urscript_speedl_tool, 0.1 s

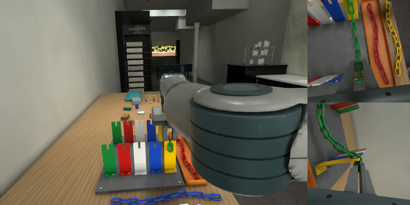R 30 315 817, -98 16 -13, -20 -93 32, 6. L 50 332 600, -2 94 34, 100 0 7, 20. Camera 437, -1 27 96, 100 3 0

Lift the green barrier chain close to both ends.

speedl(in_tool([0.000, 0.000, 0.000, 0.00, 0.00, 0.00]), a=5) # right
rq_move(246) # right
speedl(in_tool([0.009, -0.007, -0.007, 0.01, 0.12, 0.00]), a=5) # left
rq_move(227) # left
